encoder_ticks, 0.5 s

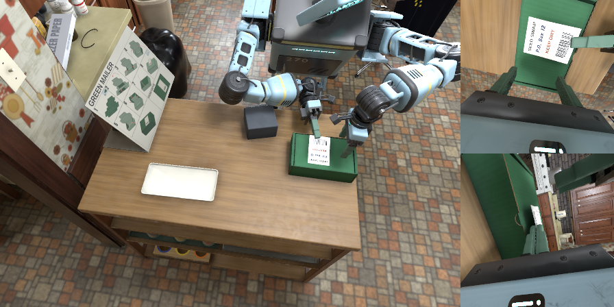R joints 119 10 -109 127 0 -101 20, 484 43 947, 95 26 -18, 19 0 98, 0. L joints 148 28 -108 91 113 -79 -33, 551 121 1007, 8 -9 -99, -100 0 -8, 79. Torso joints 357. Base. Camera 1160 -162 1879, -51 -10 -86, -16 99 -2
3402,2165,803,3496,2053,904,2275,0,3737,2371,817,3082,3339,1149,1677,79,357,0,0,2048

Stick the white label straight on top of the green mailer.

3402,2168,802,3496,2052,908,2276,0,3682,2259,828,2951,3332,1162,1663,4,358,0,0,2048
